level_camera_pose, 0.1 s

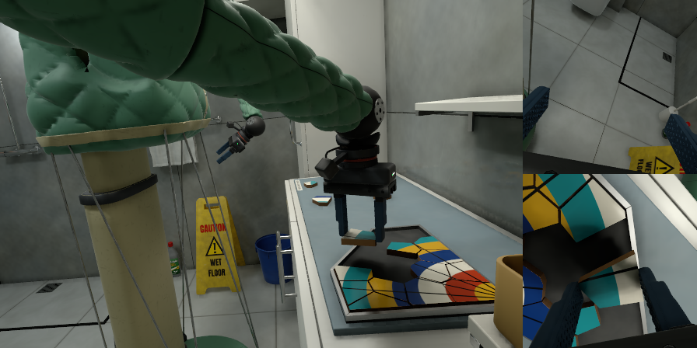R 153 229 517, 1 100 1, -81 0 59, 54. L -207 182 1370, -84 55 1, -12 -20 97, 110. Camera 305, -2 20 98, 99 11 0
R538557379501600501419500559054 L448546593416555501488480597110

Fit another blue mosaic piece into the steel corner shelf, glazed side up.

R535561374501600501422500562044 L448546592416555501488480597110
